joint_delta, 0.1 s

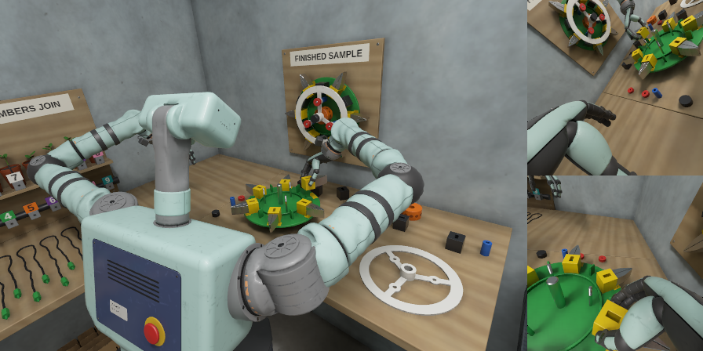R joints 107 54 -71 72 151 -87 29, 594 -75 954, -51 20 -84, 63 75 -21, 28, tips 12 18 104, 20 59 105, 5 60 105. L joints 114 117 -77 113 143 -79 10, 469 369 1019, -1 -1 -100, -82 57 0, 81, tips 13 10 103, 20 -90 104, 6 -89 105. Torso joints 118. Base. Camera -178 -394 1363, 77 49 -41, 49 -87 -11

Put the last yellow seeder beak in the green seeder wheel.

R497505502513489517501485t504531488i498483495m500485494 Lt500500500i500500500m500500500 B500500500
